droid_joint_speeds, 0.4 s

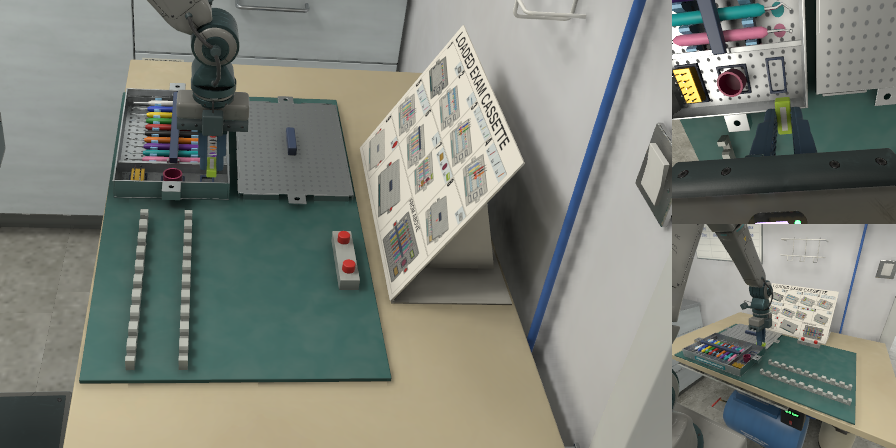R joints -10 28 -7 111 5 41 -87, 529 42 83, 0 0 -100, 100 -3 0, 15. Torso joints 579. Base. Camera 492 -1229 949, 16 78 -61, 99 -12 10

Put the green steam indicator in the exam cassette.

[-0.18, 0.06, -0.04, 0.03, 0.02, -0.08, 0.09, 1.00, 0.000, 0.000, 0.000, 0.000]
